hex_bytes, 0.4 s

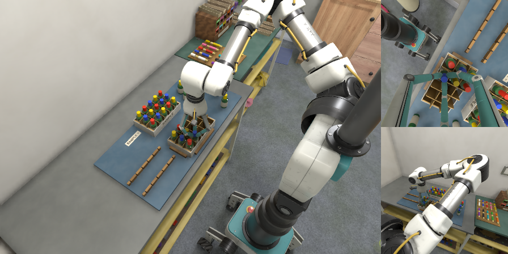R 14 746 528, 0 100 0, -83 0 55, 11, tips 0 -13 198, 10 6 198, -10 6 198. Base. Camera 1666, 0 80 60, 100 0 0

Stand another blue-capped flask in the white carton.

7F97FA834800800800FFF800800800800800800800800800800800800
